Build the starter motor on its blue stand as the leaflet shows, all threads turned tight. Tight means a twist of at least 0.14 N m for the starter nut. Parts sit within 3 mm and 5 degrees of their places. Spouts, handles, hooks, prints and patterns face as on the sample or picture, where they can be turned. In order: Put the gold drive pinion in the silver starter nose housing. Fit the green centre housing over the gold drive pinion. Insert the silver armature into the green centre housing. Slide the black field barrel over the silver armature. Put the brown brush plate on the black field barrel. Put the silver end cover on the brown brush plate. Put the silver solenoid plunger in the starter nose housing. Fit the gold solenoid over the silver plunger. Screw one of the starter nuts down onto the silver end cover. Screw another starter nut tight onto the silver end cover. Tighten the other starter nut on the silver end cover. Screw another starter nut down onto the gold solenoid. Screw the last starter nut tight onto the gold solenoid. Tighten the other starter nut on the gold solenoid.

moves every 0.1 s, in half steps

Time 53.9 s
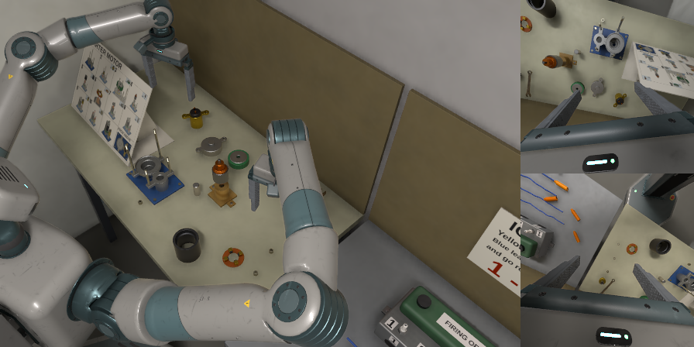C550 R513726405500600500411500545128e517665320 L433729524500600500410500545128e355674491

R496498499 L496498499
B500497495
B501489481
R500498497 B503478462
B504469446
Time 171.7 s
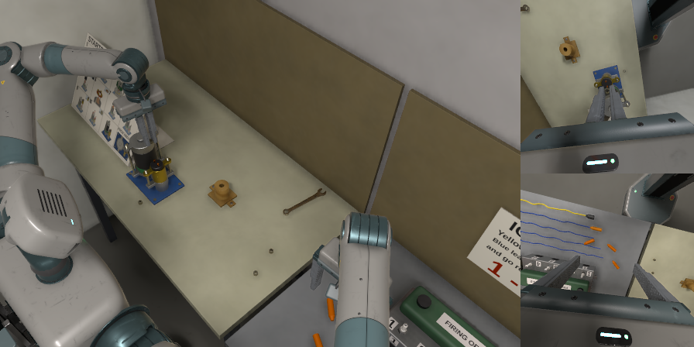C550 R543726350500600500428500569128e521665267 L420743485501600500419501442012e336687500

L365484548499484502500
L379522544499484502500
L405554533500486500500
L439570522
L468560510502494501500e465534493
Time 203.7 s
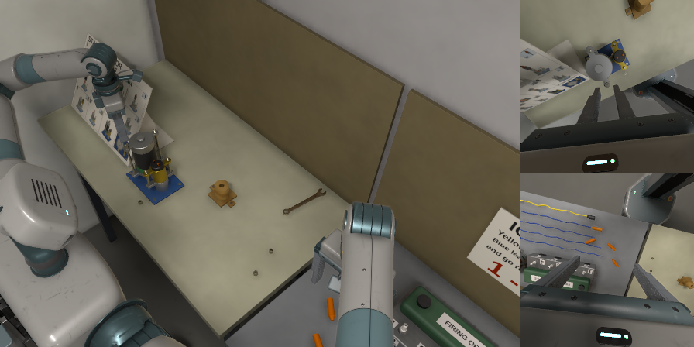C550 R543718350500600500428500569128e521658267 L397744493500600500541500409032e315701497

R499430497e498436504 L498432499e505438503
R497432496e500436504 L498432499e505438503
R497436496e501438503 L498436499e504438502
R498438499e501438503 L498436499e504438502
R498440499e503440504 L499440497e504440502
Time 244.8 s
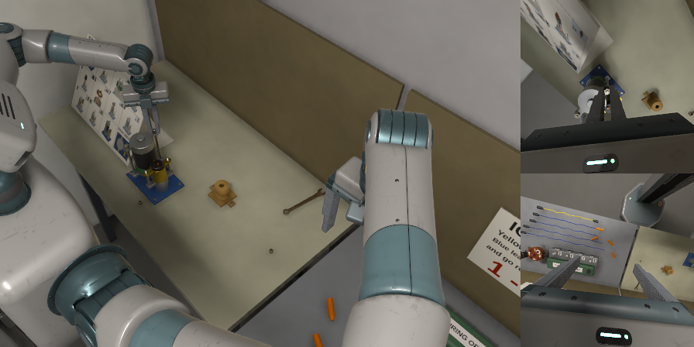C550 R543671350500600500428500569128e521610267 L417757510500600500599500516012e333675505

L498498499500654500500e508496502
L498498499500654500500
L498498499500654500500
L498498499499654502500e505492503
L498498499499646502500
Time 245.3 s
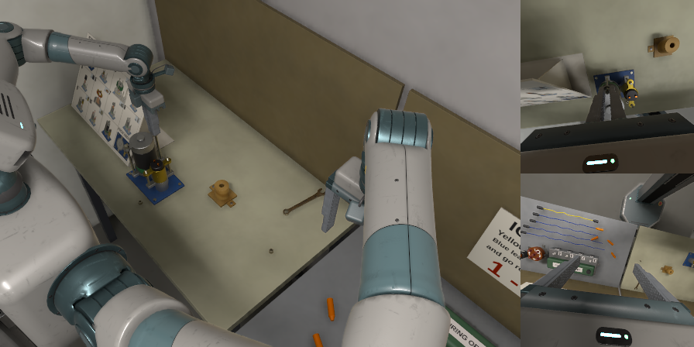C550 R543671350500600500428500569128e521610267 L417758510500600500567500425012e333675505

L498498499500608500500
L498498499500566500500
hold
hold
hold
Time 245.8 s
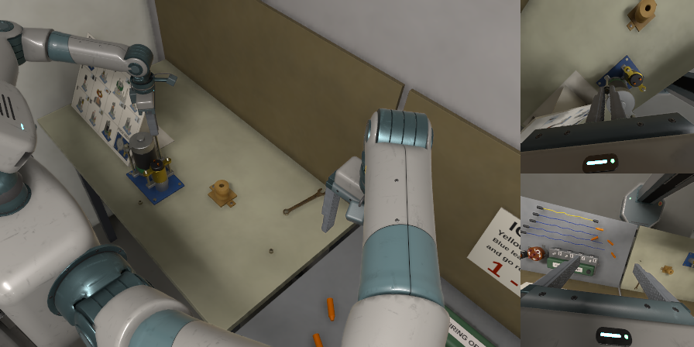C550 R543671350500600500428500569128e521610267 L416758510500600500515500401012e333674505

hold
L498498499500454500510
L498498499500410500508
L498498499500372500500e506502501
L499498497500356500500
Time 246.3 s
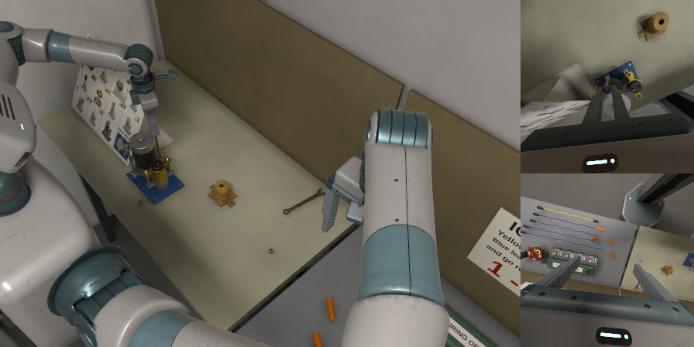C550 R543671350500600500428500569128e521610267 L416757510500600500538500408020e333675505

L499498497500350500500
L499498497500346500500
L498498499502346501500e502502501
L498498499502346501500
L498498499502346501500
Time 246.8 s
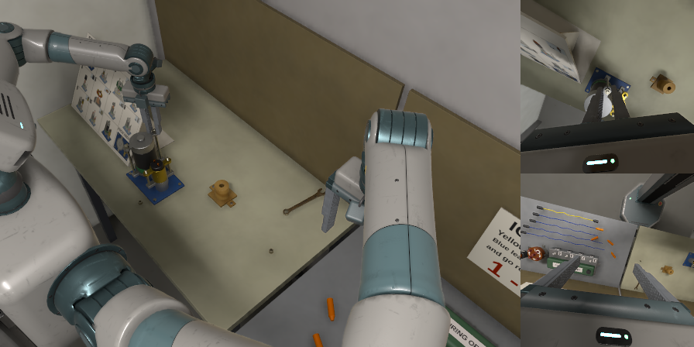C550 R543671350500600500428500569128e521610267 L416757510499600500600501490020e333675505

L499498497500346500500
L499498497500346500500e500506500
L496498498500346500500
L496498498500346500500
L498498499502346501500e502502501
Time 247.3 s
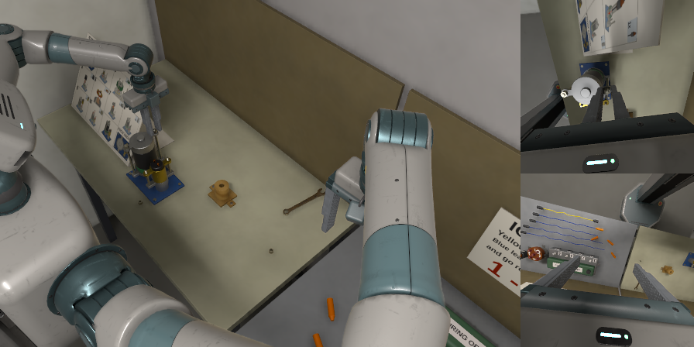C550 R543671350500600500428500569128e521610267 L416757510500600499561501579020e333676505

L499498497502346501500
L499498497502346501500
L499498497500346500500
L498500499500346500500e500504500
L498500499500346500500
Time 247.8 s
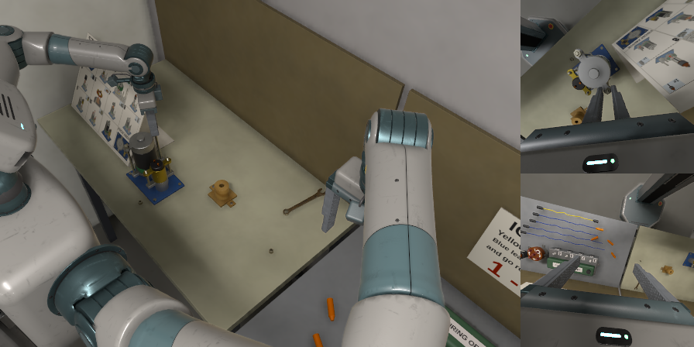C550 R543671350500600500428500569128e521610267 L417757510500600500466500594020e333677505

L498498499500346500500
L498498499500346500500
L498498499503346499500e500502500
L498498499502346501500
L499498497502346501500
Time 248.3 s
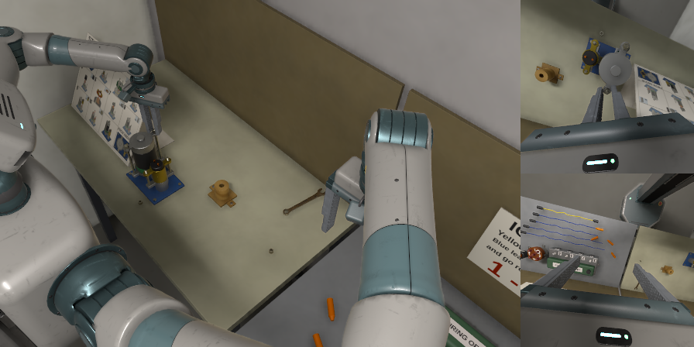C550 R543671350500600500428500569128e521610267 L416757510500600500402500522020e332678505

L499498497500346500500
L498500499501354498500
L498500499501390498500
hold
hold
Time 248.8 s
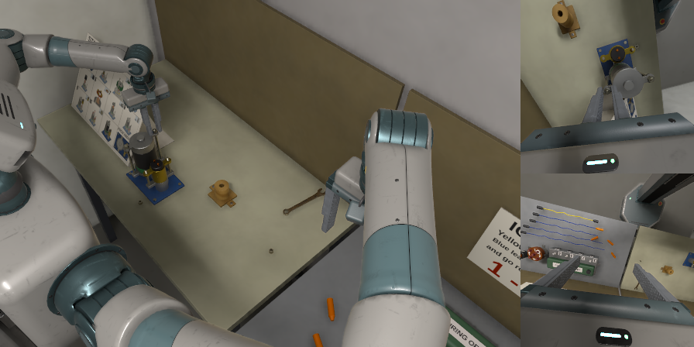C550 R543671350500600500428500569128e521610267 L417758510500600500419500441020e332680504

L498498499500490500500
hold
hold
L499498497500500500480
hold
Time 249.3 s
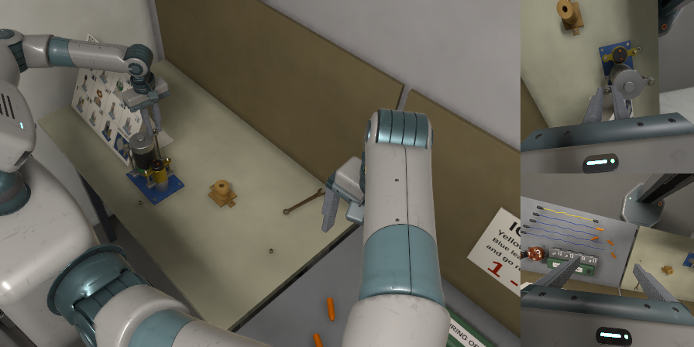C550 R543671350500600500428500569128e521610267 L416758510500600500422500438012e332680504

hold
hold
L499498497500508500500e505490503
L499498497500544500500
L499498497500588500500
L499498497500624500500
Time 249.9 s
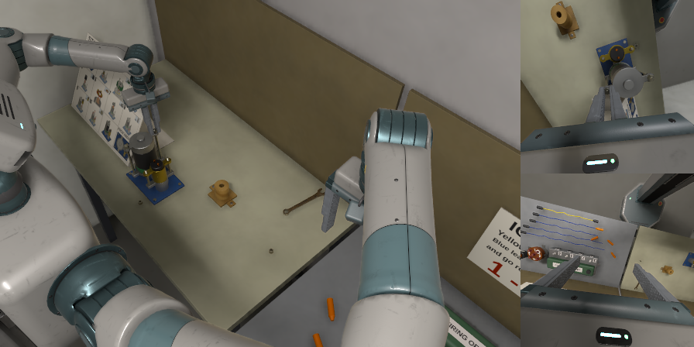C550 R543671350500600500428500569128e521610267 L417758510500600500416500446012e332679504

L499498497500644500500
L499498497500650500500
L499498497500652500500e504490502
L499498497500654500500
L499498497500654500500
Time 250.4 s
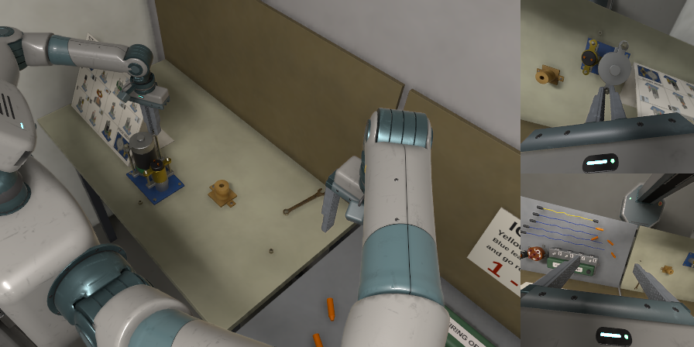C550 R543671350500600500428500569128e521610267 L417758510500600500410500544012e332678505

L499498497499654502500
L497498496499654502500
L497498496499654502500
L496498498500654500500e504490502
L496498498500654500500
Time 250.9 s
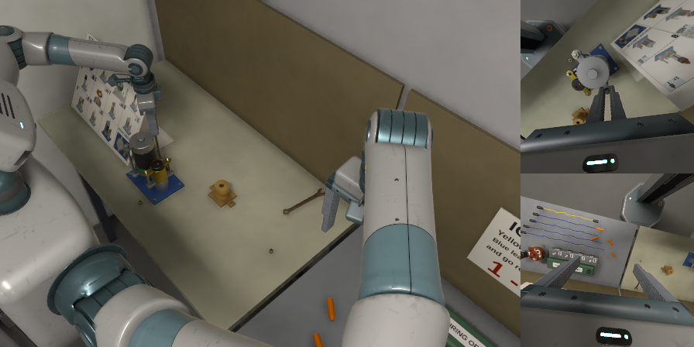C550 R543671350500600500428500569128e521610267 L417758510500600500489500599012e332677505

L496498498500654500500
L496498498500654500500
L498498499500654500500
L498498499500654500500e508496502
L498498499500654500500
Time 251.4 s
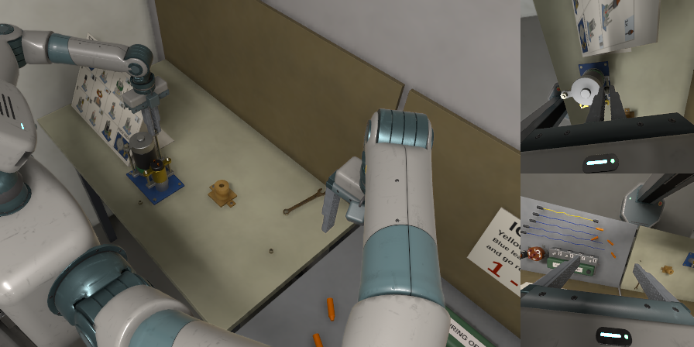C550 R543671350500600500428500569128e521610267 L417758510500600500578500562012e333676505

L498498499500654500500
L498498499500654500500
L498498499500654500500e510490503
L498498499500650500500
L498498499500624500500
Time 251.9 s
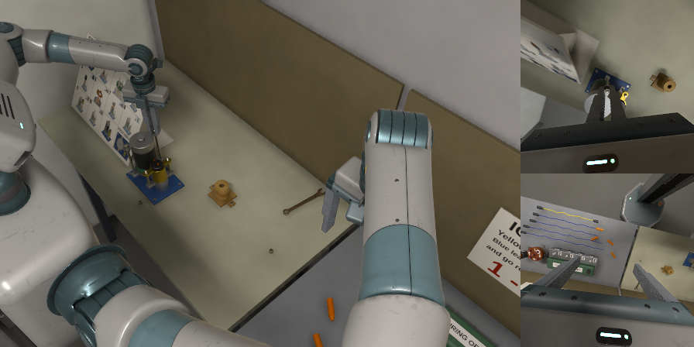C550 R543671350500600500428500569128e521610267 L417758510500600500597500477012e333675505

L498498499500596500500
L498498499500486500500
hold
hold
hold
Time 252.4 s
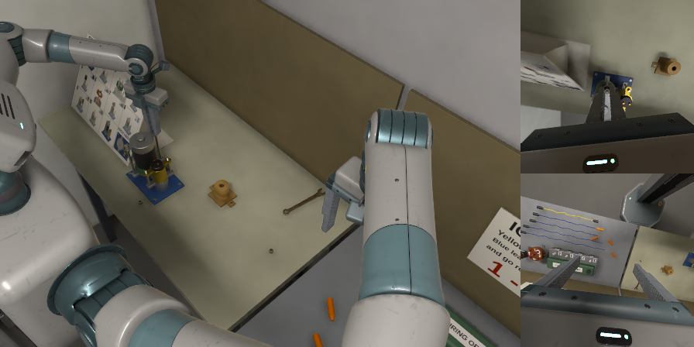C550 R543671350500600500428500569128e521610267 L417758510500600500587500451012e333675505

hold
L499498497500502500500
L499498497500512500500
L499498497500516500500
L498498499500516500500
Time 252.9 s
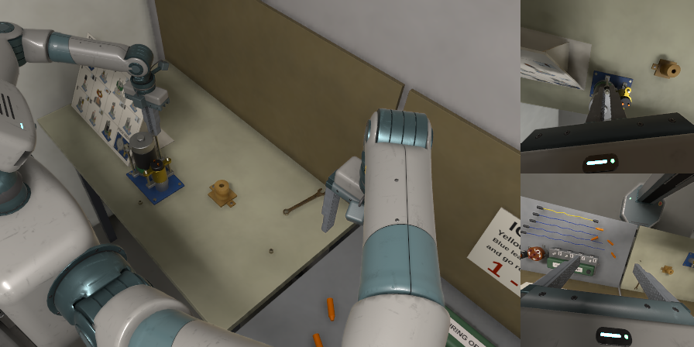C550 R543671350500600500428500569128e521610267 L417758510500600500589500454012e333675505

hold
hold
hold
hold
L498498499500502500512
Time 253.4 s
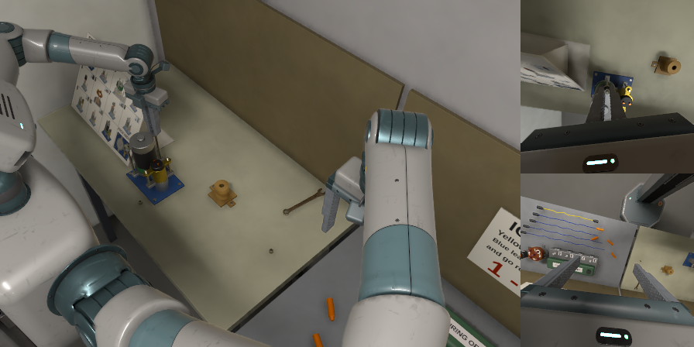C550 R543671350500600500428500569128e521610267 L417758510500600499587500450012e333675505

hold
hold
L499498497
L499492497
L497474496500496500500
L493452492501490498500
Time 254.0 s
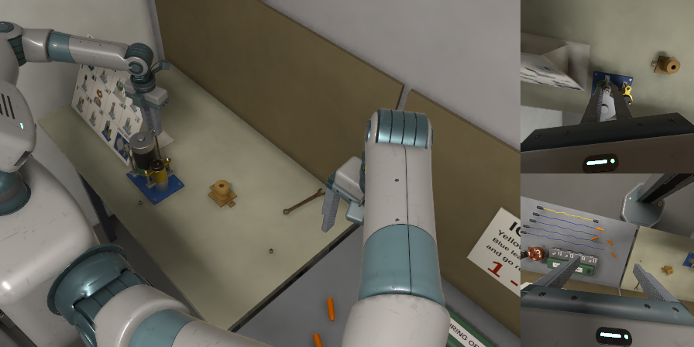C550 R543671350500600500428500569128e521610267 L417756510499600499587500450024e333675505

L474448477501478498500
L454454459500466500500e455480487
L435472443500458500500e438486481
L427486434500454500500e435490477
L422496429500452500500
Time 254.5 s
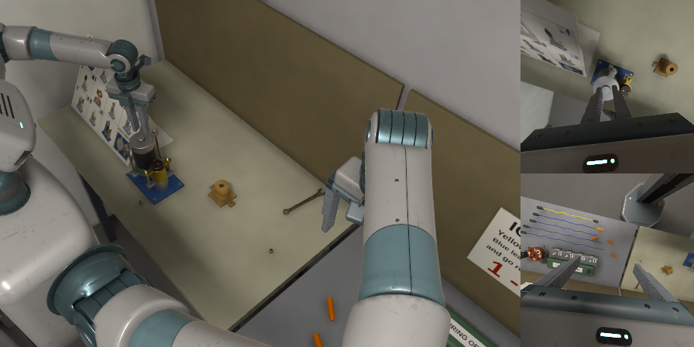C550 R543671350500600500428500569128e521609267 L407750502500600500596500471024e324672502

L424504430500452500500
L437520444500456500500
L455536460499456502500
L474534477497430501500
L488524489497398501500
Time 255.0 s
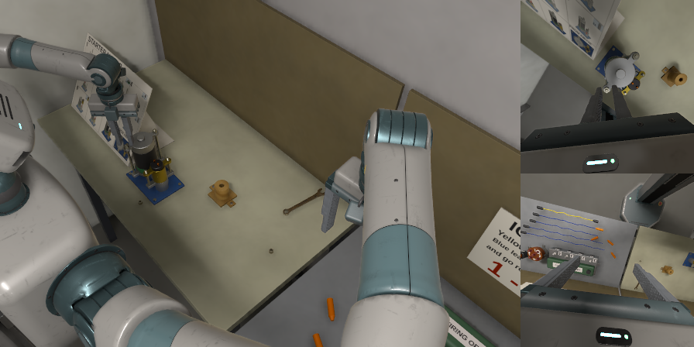C550 R543671350500600500428500569128e521609267 L398754493500600500600500506024e314673498

L494510494500368500500
L497502496500352500500e502502501
L497498496500344500500
L499498497500342500500
L499498497500342500500
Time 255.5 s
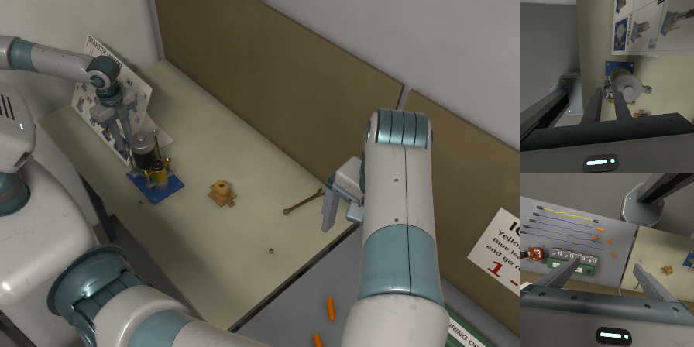C550 R543671350500600500428500569128e521610267 L397755493500600500552500585024e313674498

L498500499500342500500
L498498499500342500500e502500501
L498498499500342500500
L498498499500342500500
L499498497500342500500
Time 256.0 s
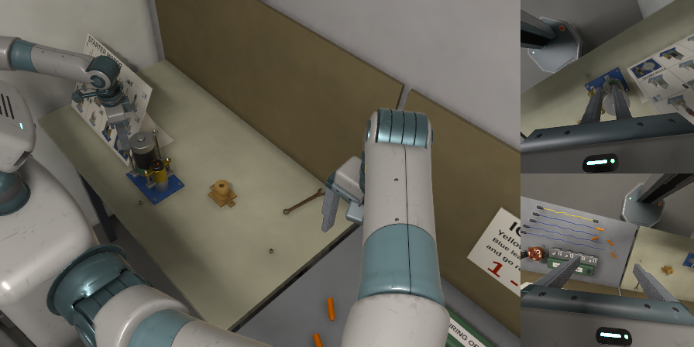C550 R543671350500600500428500569128e521610267 L397755493500600500453500588024e313674497

L499500497500342500500
L499498497500342500500e504500502
L498500499500340500500
L498498499500340500500
L498498499500340500500
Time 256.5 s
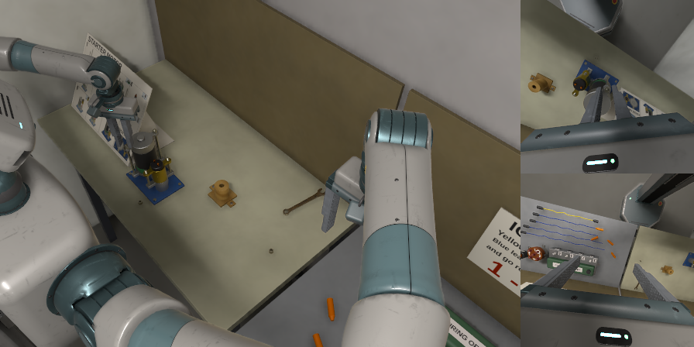C550 R543671350500600500428500569128e521609267 L397755493500600500401500515024e313675497

L499498497500342500500
L499498497500342500500e502504501
L499500497500350500500
L498508499500388500500
L498516499501432498500
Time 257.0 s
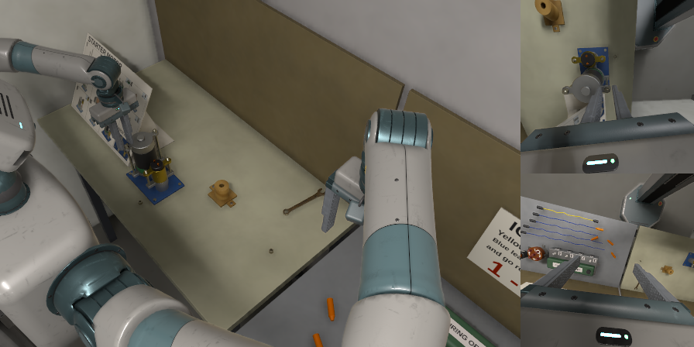C550 R543671350500600500428500569128e521609267 L397755493500600500433499426024e314676497

L498516499
hold
L499504497500498500500
hold
hold
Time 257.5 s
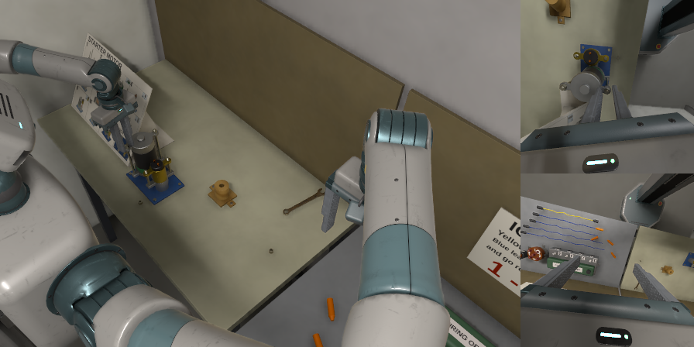C550 R543671350500600500428500569128e521609267 L397757493500600500443500418024e313677497

hold
L498498499500544500476
L498498499500590500500e505494503
L498498499500628500500
L498498499500646500500
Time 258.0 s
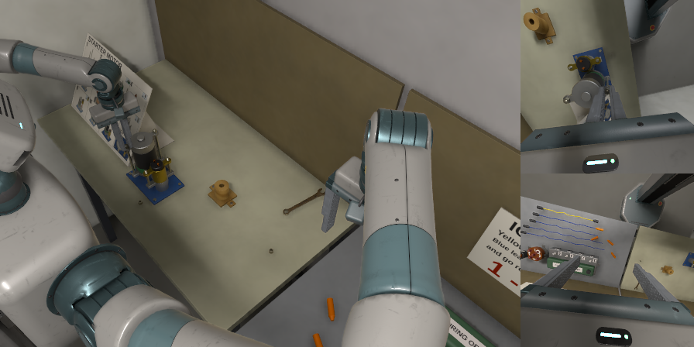C550 R543671350500600500428500569128e521609267 L397758493500600500414500449012e314676498

L498498499500652500500
L498498499500654500500
L498498499500654500500e505492503
L498498499500654500500
L498498499500654500500
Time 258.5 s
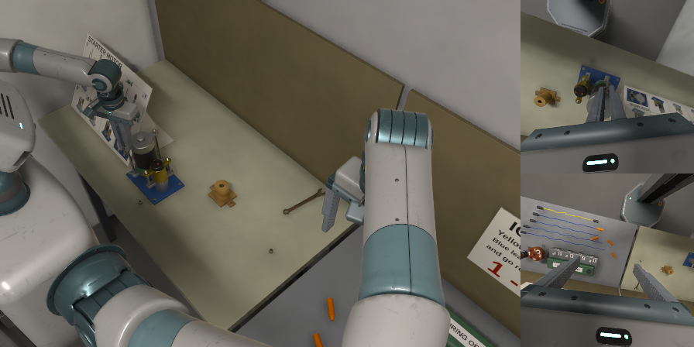C550 R543671350500600500428500569128e521609267 L397758493500600500410500544012e314676498

L498498499500656500500
L499498497500656500500
L499498497500656500500
L499498497500656500500e505494503
L499498497500650500500
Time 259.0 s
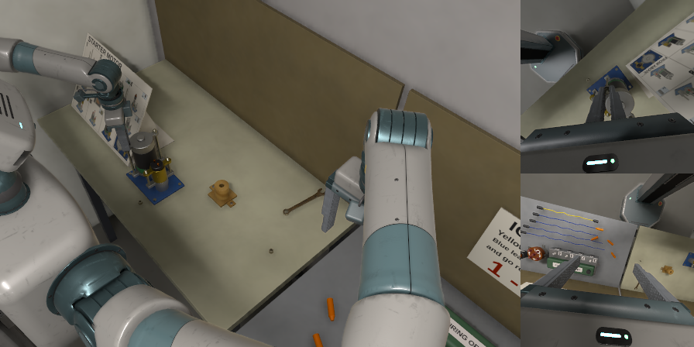C550 R543671350500600500428500569128e521609267 L398758493500600500480500598012e314675498

L499498497500626500500
L499498497500596500500
L499498497500572500500
L499498497500560500500
L499498497500554500500
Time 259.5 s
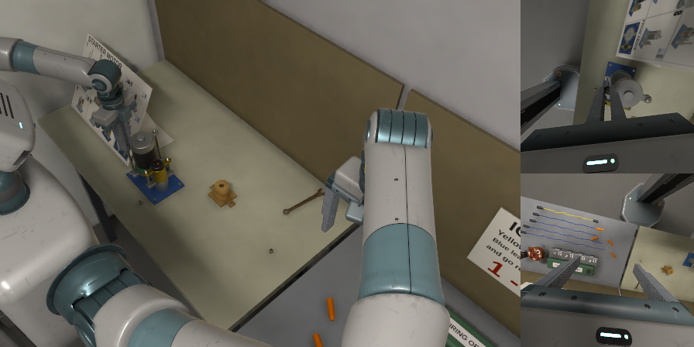C550 R543671350500600500428500569128e521609267 L398758493500600500547500588012e314675498

L499498497500554500500
L499498497500552500500
L499498497500552500500
L499498497500552500500
L499498497500552500500
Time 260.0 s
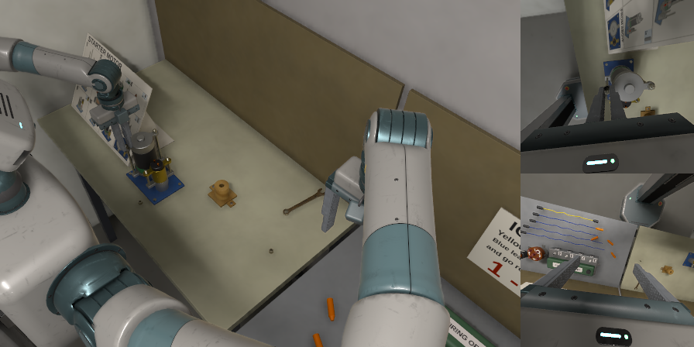C550 R543671350500600500428500569128e521609267 L397758493500600500574500568012e314675498

L499498497500552500500
L499498497500552500500e505494503
L499498497500552500500
L499498497500552500500
L499498497500552500500
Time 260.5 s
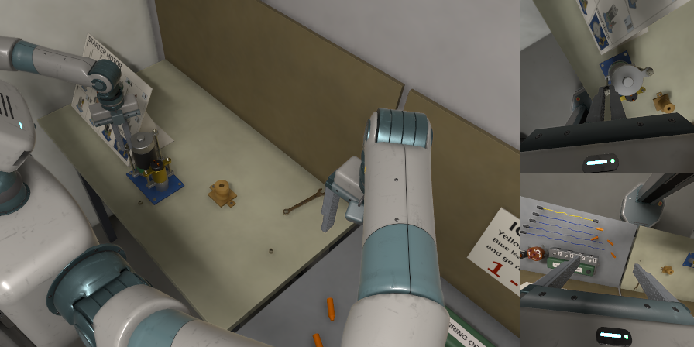C550 R543671350500600500428500569128e521609267 L397758493500600500592500540012e314674498

L499498497500552500500
L499498497500554500500
L499498497500554500500
L499498497500554500500
L499498497500552500500
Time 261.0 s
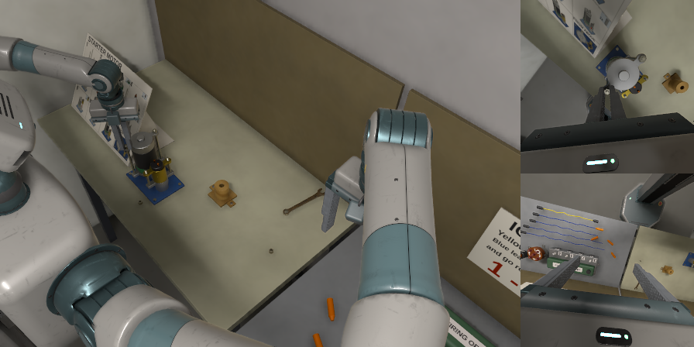C550 R543671350500600500428500569128e521609267 L397758493500600500600500507012e314674498

L499498497500552500500
L499498497500488500500
hold
hold
hold
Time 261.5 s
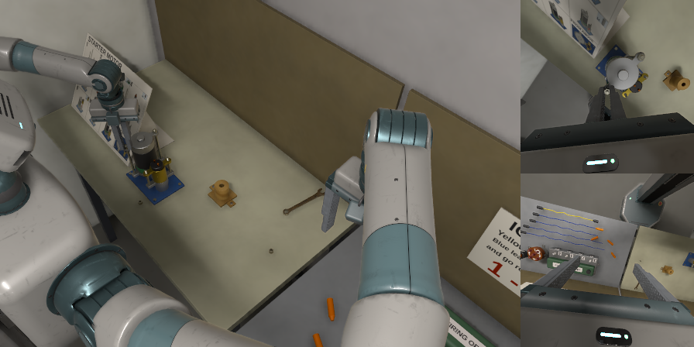C550 R543671350500600500428500569128e521609267 L397758493500600500600500507012e314674498

hold
L499498497500514500500
L499498497500530500500
L499498497500536500500
L498498499500532500500
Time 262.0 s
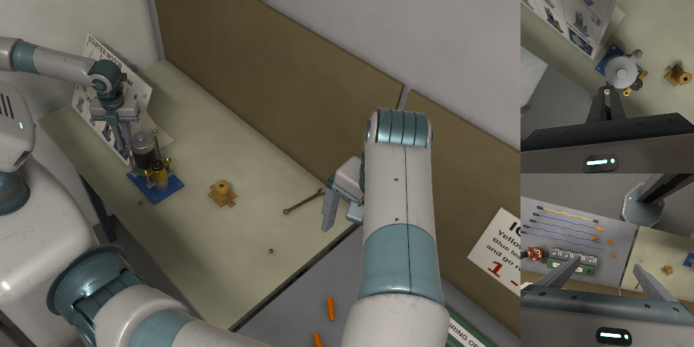C550 R543671350500600500428500569128e521609267 L397758493500600500600500496012e314675498

L498498499500522500500
hold
hold
hold
hold
L499498497500502500520
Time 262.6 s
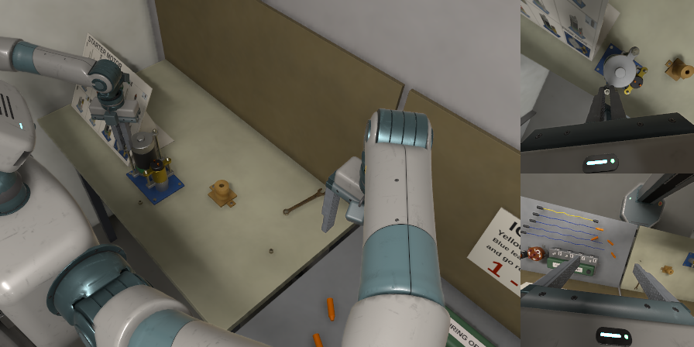C550 R543671350500600500428500569128e521609267 L397758493500600500599500490012e314675498

hold
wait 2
L498498499
hold
L498492499
L498468499
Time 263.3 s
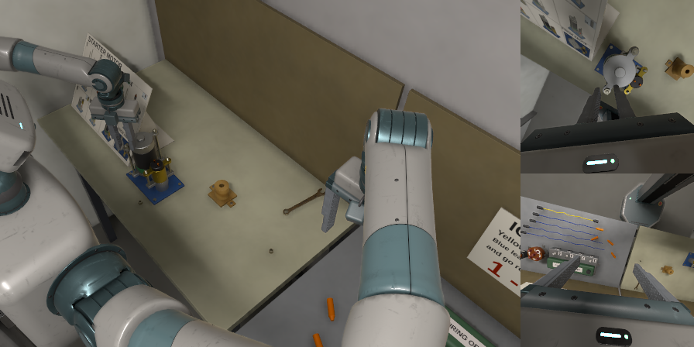C550 R543671350500600500428500569128e521609267 L397758493500600500599500489032e314675498

L502440496500496500500
L521412486500488500500e515472510
L544400473500480500500e542466523
L575422454500474500500
L597458441500470500500
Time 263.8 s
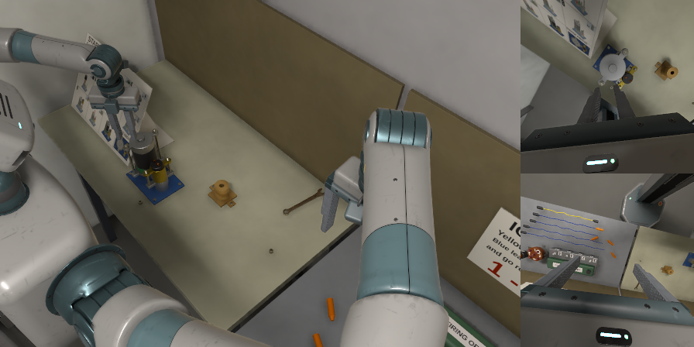C550 R542671350500600500428500569128e521609267 L401745491500600500600500495032e318670500

L614500431500468500500
L619528430500468500500
L618546427500468500500
L618554427500468500500e659530525
L616556426501466498500e658538514
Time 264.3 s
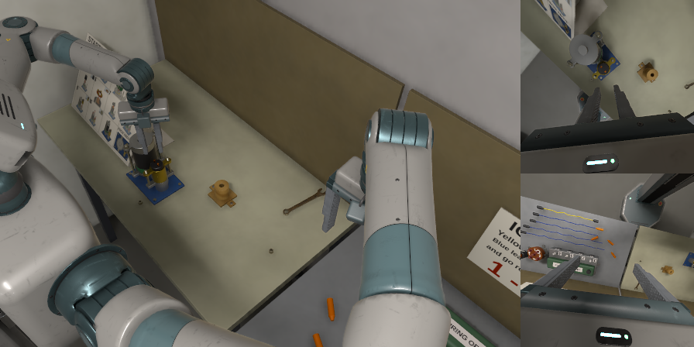C550 R543671350500600500428500569128e521610267 L425748478499600500598501518032e346673508

L618556427501466498500e656540506
L618556427499468497500e652544495
L620558428499468497500
L618556427499468497500
L618556427501468498500
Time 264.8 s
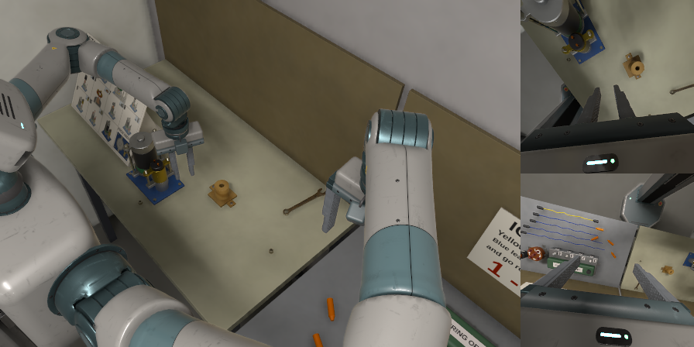C550 R543671350500600500428500569128e521609267 L445758465500600500593500537032e375681507

L618556427501468498500
L617556429501468498500
L617556429501466498500
L617556429499466497500
L617556429499468497500e623548432
